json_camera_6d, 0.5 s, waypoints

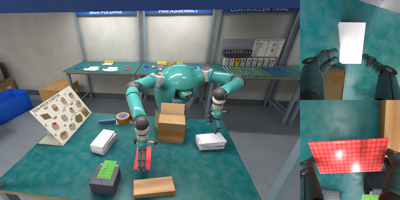R -38 322 881, 1 89 46, -4 46 -89, 126, tips 0 -89 136, 12 87 138, -12 87 139. L 396 173 987, 1 88 47, 7 47 -88, 60, tips 0 39 146, 12 -38 147, -12 -38 147. Base. Camera 765, -1 -89 -46
{"right": {"position": [-0.038, 0.322, 0.881], "rotation": [0.999, 0.009, -0.044, -0.043, 0.459, -0.887], "gripper": 0.126, "thumb": [0.000, -0.089, 0.136], "index": [0.012, 0.087, 0.138], "middle": [-0.012, 0.087, 0.139]}, "left": {"position": [0.396, 0.173, 0.987], "rotation": [0.998, -0.044, 0.054, 0.069, 0.467, -0.881], "gripper": 0.060, "thumb": [0.000, 0.039, 0.146], "index": [0.012, -0.038, 0.147], "middle": [-0.012, -0.038, 0.147]}, "base": [0.000, 0.000, 0.000]}

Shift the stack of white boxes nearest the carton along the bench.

{"right": {"position": [-0.038, 0.322, 0.881], "rotation": [0.999, 0.009, -0.044, -0.043, 0.459, -0.887], "gripper": 0.126, "thumb": [0.000, -0.082, 0.141], "index": [0.012, 0.078, 0.142], "middle": [-0.012, 0.082, 0.141]}, "left": {"position": [0.396, 0.199, 1.001], "rotation": [0.997, -0.050, 0.051, 0.069, 0.462, -0.884], "gripper": 0.118, "thumb": [0.000, 0.069, 0.145], "index": [0.012, -0.068, 0.146], "middle": [-0.012, -0.068, 0.146]}, "base": [0.000, 0.000, 0.000]}
